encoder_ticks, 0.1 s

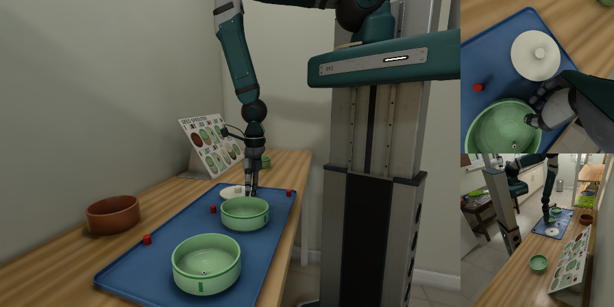R joints 55 65 130 -15 92, 251 -214 64, 51 33 -80, -67 -44 -60, 20, tips 15 29 125, 24 64 125, 6 65 125. Torso joints 876. Base. Camera 718 252 327, -64 -74 -22, -75 66 -5
2671,2783,3530,1877,3095,20,15,29,125,24,64,125,6,65,125,876,0,0,2048

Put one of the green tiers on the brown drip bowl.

2672,2826,3500,1862,3095,18,15,32,125,24,62,125,6,62,125,876,0,0,2048
